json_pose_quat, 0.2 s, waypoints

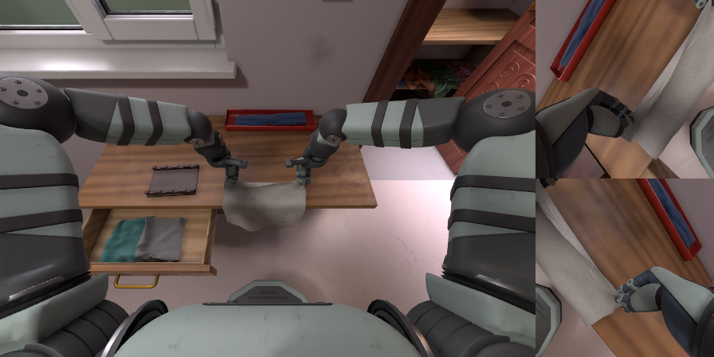R 471 -110 847, -43 0 -90, 89 14 -43, 0, tips 13 41 103, 20 45 106, 2 39 104, -10 38 102. L 473 111 847, -41 0 -91, -89 19 41, 0, tips 13 -40 101, 16 -50 105, 3 -47 104, -11 -45 102. Base. Head 0 57. Camera 125 0 1410, 54 0 -84, 0 -100 0
{"right": {"position": [0.471, -0.110, 0.847], "rotation": [0.167, -0.641, -0.735, 0.145], "gripper": 0.000, "thumb": [0.013, 0.041, 0.103], "index": [0.020, 0.045, 0.106], "middle": [0.002, 0.039, 0.104], "ring": [-0.010, 0.038, 0.102]}, "left": {"position": [0.473, 0.111, 0.847], "rotation": [0.164, 0.623, -0.753, -0.134], "gripper": 0.000, "thumb": [0.013, -0.040, 0.101], "index": [0.016, -0.050, 0.105], "middle": [0.003, -0.047, 0.104], "ring": [-0.011, -0.045, 0.102]}, "base": [0.000, 0.000, 0.000], "head": [0.000, 0.996]}

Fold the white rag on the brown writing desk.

{"right": {"rotation": [0.167, -0.641, -0.735, 0.146], "thumb": [0.017, 0.064, 0.090], "index": [0.015, 0.024, 0.096], "middle": [0.004, 0.032, 0.101]}, "left": {"thumb": [0.016, -0.057, 0.092], "index": [0.016, -0.035, 0.099], "middle": [0.004, -0.042, 0.102], "ring": [-0.011, -0.046, 0.102]}, "head": [0.000, 0.988]}
